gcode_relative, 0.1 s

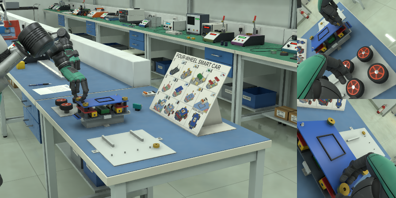R 526 -59 114, 1 -1 -100, 49 -87 2, 23, tips 17 27 124, 23 62 125, 5 67 125, -10 43 56, -22 42 51. L 568 233 138, 0 0 -100, 0 100 0, 31, tips 15 -23 124, 24 -70 125, 6 -70 125, -10 -40 66, -22 -39 60. Base. Camera 16 -1727 583, 43 86 -27, 89 -45 -1

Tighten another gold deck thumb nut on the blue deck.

T1 G91 G1 X0.7 Y0.3 Z0.2 A0.1 B-0.2 C13.1 S30.6
T1 M100 (thumb) -0.9 -0.9 0.0
T1 M100 (middle) 1.0 0.7 0.0
T1 M100 (ring) 0.0 1.0 -0.8
T2 G91 G1 X0.0 Y0.0 Z0.0 A0.0 B0.0 C0.0 S31.2
